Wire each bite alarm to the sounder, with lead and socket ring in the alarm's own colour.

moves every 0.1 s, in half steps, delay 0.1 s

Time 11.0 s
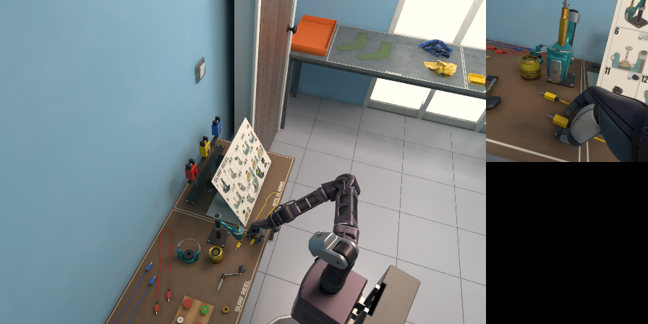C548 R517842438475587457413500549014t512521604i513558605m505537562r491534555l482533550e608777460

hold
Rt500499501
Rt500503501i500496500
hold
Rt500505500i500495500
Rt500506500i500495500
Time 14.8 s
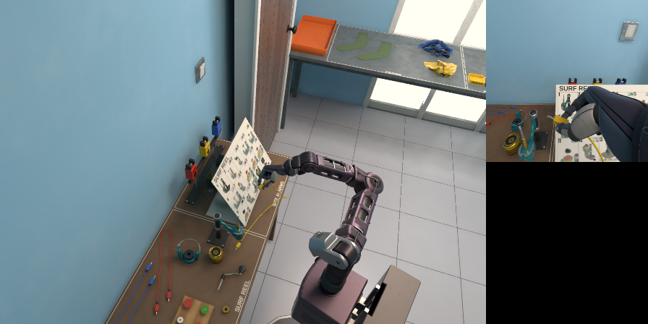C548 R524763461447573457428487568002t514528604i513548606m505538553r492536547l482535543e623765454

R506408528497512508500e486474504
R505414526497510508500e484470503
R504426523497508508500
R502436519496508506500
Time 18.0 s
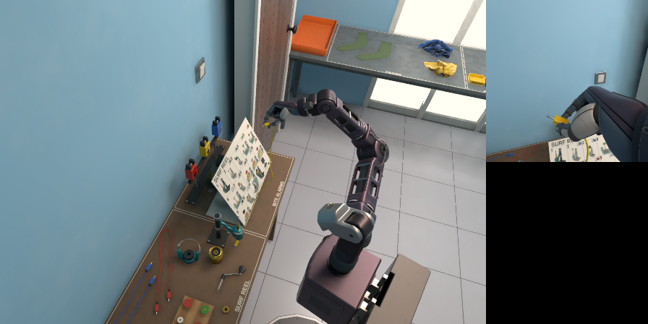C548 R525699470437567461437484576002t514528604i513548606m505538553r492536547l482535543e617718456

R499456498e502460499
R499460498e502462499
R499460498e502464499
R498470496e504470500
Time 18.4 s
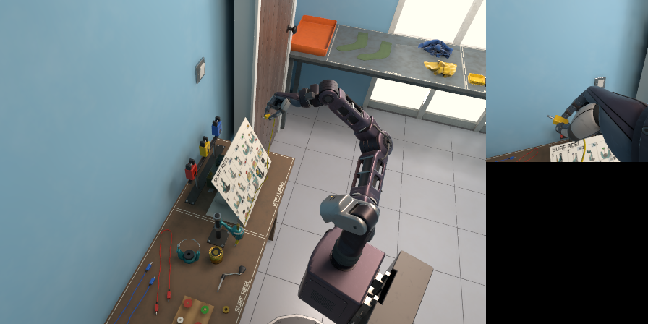C548 R525691470437567461437484576002t514528604i513548605m505538553r492536547l482535543e617709456

R498482496e506478499
hold
hold
hold
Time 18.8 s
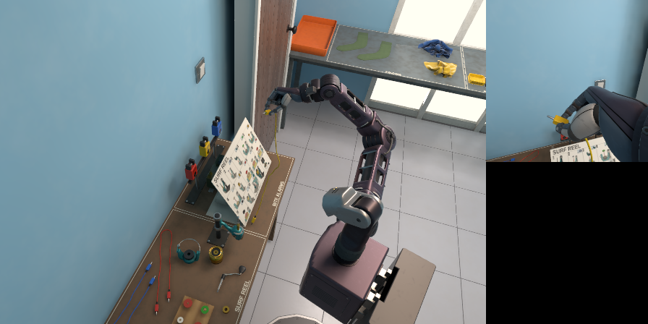C548 R525688470437567461437484576002t514528604i513548605m505538553r492536547l482535543e617707456

hold
hold
hold
hold
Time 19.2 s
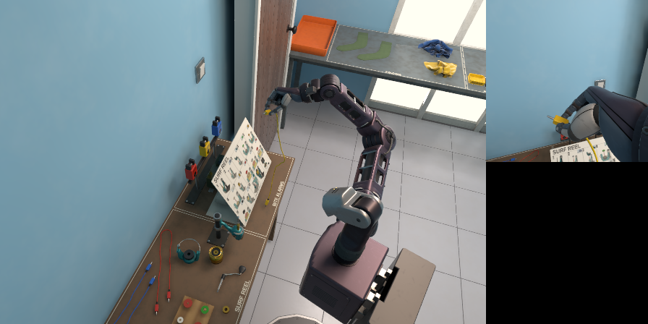C548 R525688470437567461437484576002t514528604i513548605m505538553r492536547l482535543e617706456

hold
Rt502508498i502490496
hold
hold
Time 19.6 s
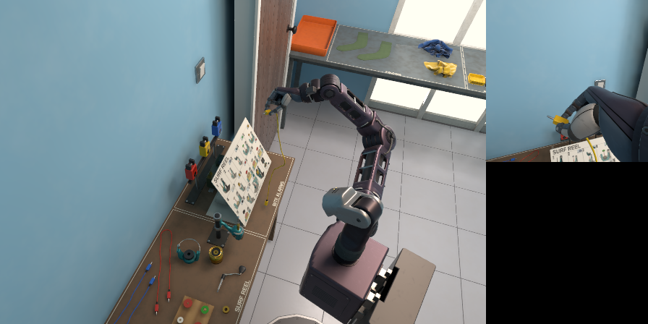C548 R525688470437567461437484576003t514528605i514548605m505538553r492536547l482535543e617706456

hold
Rt500510497
hold
hold
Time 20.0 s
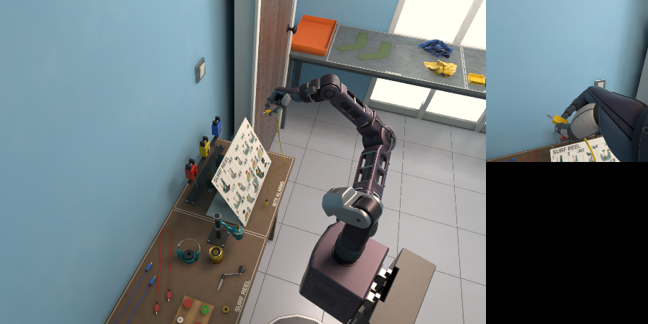C548 R525687470437567461437484576003t515527605i514547605m505538553r492536547l482535543e617706456

hold
hold
B500501501
B497510504
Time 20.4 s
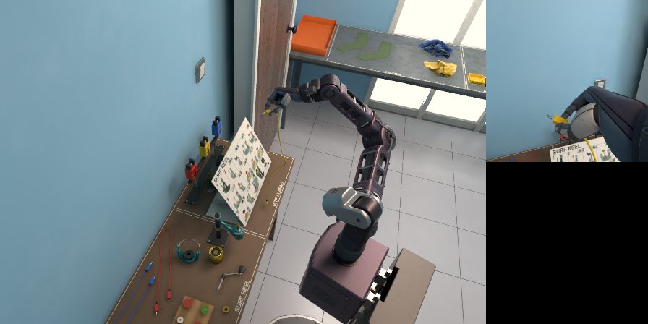C548 R525687470437567461436484576003t515527605i514547605m505538553r492536547l482535543e617706456

B492524509
B486538515
B483547519
B482551521
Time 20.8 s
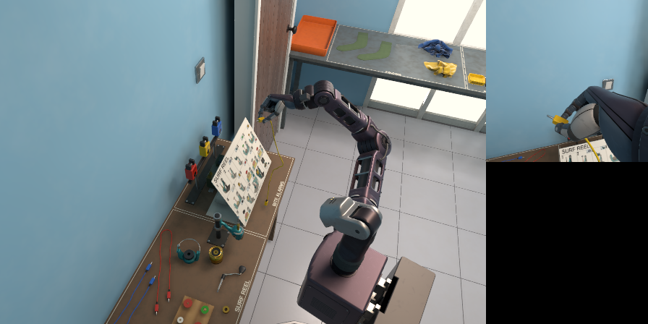C548 R515687454438567458433484573003t515528605i514547605m505538553r492536547l482535543e608706443

B483549520
B486540516
B491526511
R505502511498500501500 B497511506
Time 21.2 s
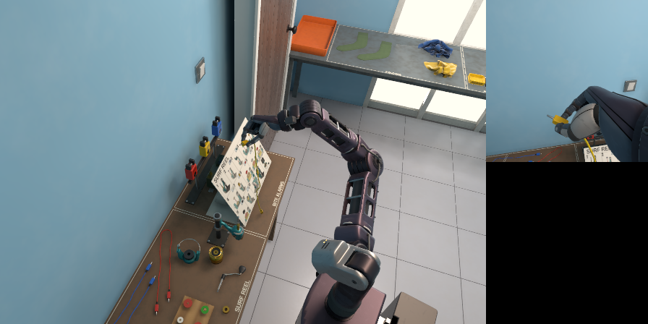C548 R504687431441567456430484569003t515528605i514547605m505538553r492536547l482535543e598707427

B507496508
B520487518
B534480532
B544476542
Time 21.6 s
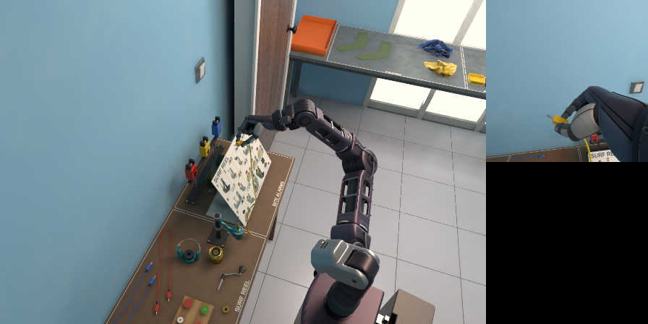C548 R496687436442566452427483566003t515528605i514547605m505538553r492536547l482535543e588707435

B549474547
B549475546
B543478540
B531483530
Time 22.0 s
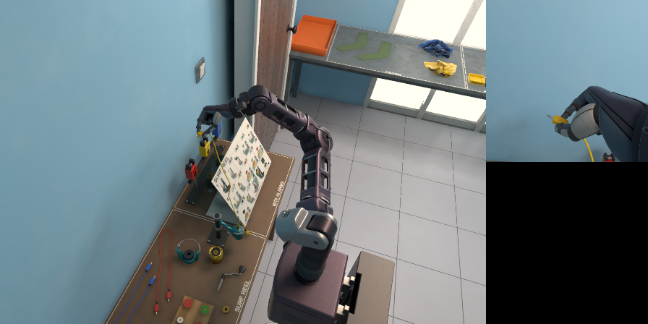C548 R465688447450567445418484556003t515528605i514547605m505538553r492536547l482535543e559706456

R509494487 B518489519
hold
hold
hold
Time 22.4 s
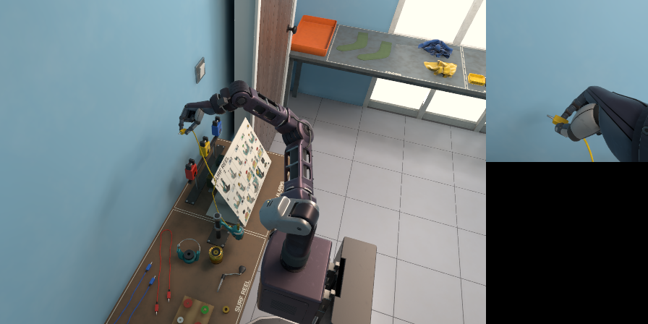C548 R460687446451567444417484553003t515528605i514547605m505538553r492536547l482535543e552707461

hold
hold
hold
hold
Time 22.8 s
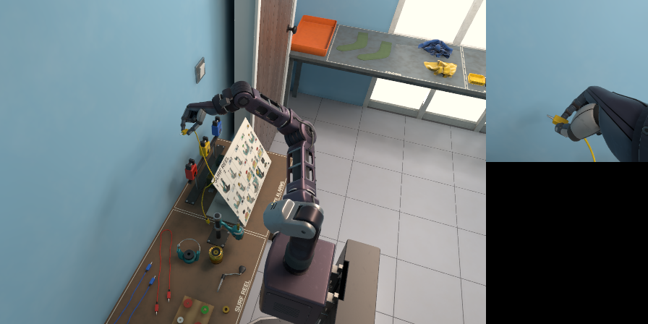C548 R459688447451567443417484553003t515528605i514547605m505538553r492536547l482535543e552707461

hold
hold
hold
hold
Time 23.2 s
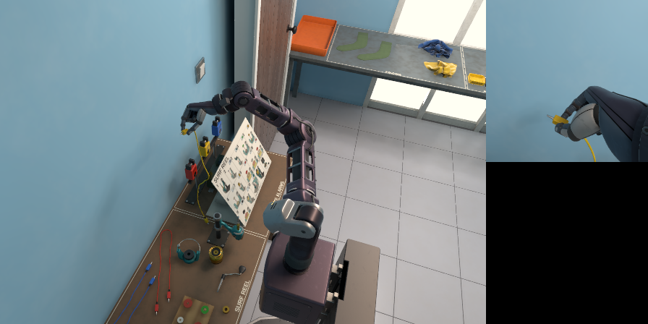C548 R460687447451567443417484553003t515528605i514547605m505538553r492536547l482535543e552706461

hold
hold
hold
hold
